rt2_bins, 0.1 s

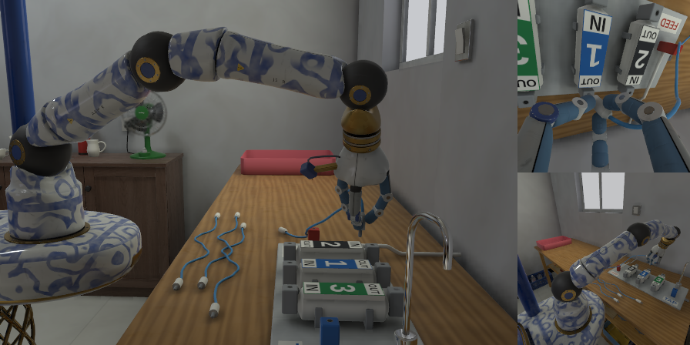R 677 -63 163, 8 41 -91, 34 85 41, 15, tips 0 -20 146, 13 0 145, -13 1 146. Base. Camera 548 -875 384, -7 98 -17, 100 7 -1

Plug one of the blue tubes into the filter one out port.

0 137 127 121 141 125 127 255 128 128 128 128 128 128 128 128 128 128 128 128
